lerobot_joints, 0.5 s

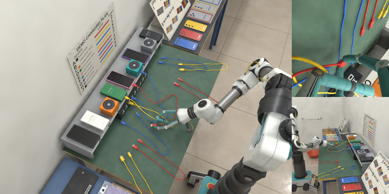R joints 15 54 -70 120 -25 -39 74, 497 -85 33, 74 40 -54, 48 26 84, 40, tips 0 53 154, 12 5 201, -12 5 201. Torso joints 433. Base. Camera 223 572 1385, 25 -49 -83, -90 -44 -1
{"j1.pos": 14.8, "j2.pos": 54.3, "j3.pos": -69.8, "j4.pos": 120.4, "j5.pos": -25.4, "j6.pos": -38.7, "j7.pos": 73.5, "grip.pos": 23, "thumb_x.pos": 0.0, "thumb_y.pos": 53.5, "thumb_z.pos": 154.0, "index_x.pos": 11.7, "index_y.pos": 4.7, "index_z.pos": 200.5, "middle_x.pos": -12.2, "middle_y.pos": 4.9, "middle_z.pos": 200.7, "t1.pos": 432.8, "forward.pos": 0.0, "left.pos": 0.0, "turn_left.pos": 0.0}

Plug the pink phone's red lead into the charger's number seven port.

{"j1.pos": 10.5, "j2.pos": 57.9, "j3.pos": -66.2, "j4.pos": 129.1, "j5.pos": -26.8, "j6.pos": -52.5, "j7.pos": 79.3, "grip.pos": 14, "thumb_x.pos": 0.0, "thumb_y.pos": 53.5, "thumb_z.pos": 154.0, "index_x.pos": -3.1, "index_y.pos": 1.8, "index_z.pos": 195.7, "middle_x.pos": 2.5, "middle_y.pos": 1.9, "middle_z.pos": 196.0, "t1.pos": 433.5, "forward.pos": 0.2, "left.pos": -0.1, "turn_left.pos": 0.0}
